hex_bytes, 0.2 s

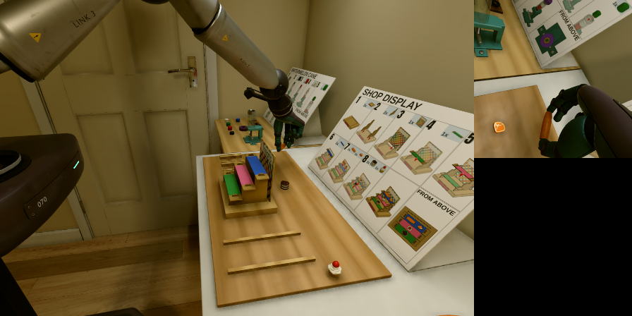R 152 313 723, -3 100 -2, 65 4 76, 37, tips 15 22 125, 24 77 125, 6 71 125, -10 41 63, -21 39 57. Base. Camera 392, 0 45 90, 100 0 0

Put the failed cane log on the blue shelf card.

7E979071A7FE8179C7C40800800800800800800800800800800800800800800800800800800
